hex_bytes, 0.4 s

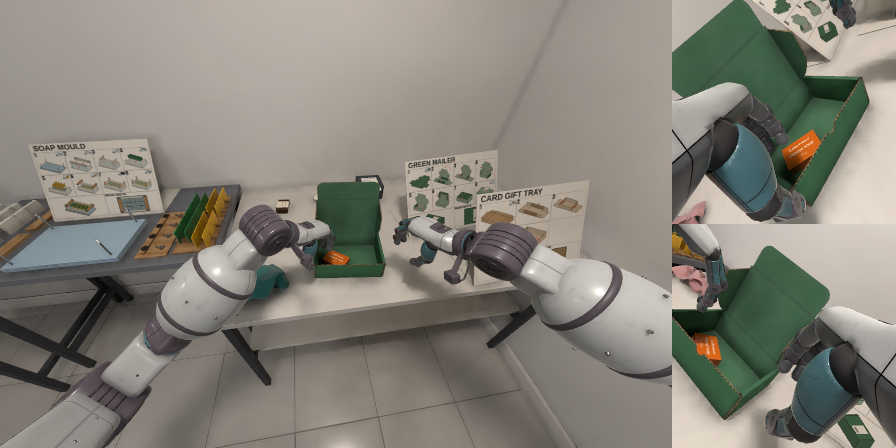R 205 485 430, -16 94 30, -43 -34 83, 50, tips 21 22 153, 30 93 154, 6 93 154. L -50 526 442, 6 99 10, -54 11 -84, 66, tips 21 -15 154, 30 -101 155, 5 -101 155. Base. Head 4 42. Camera 1431, 0 67 74, 100 0 0

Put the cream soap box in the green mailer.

80080080080080080094A800800800800800800800800800462A317B47DB81D9A872A800800800800800800800800800800800800800800
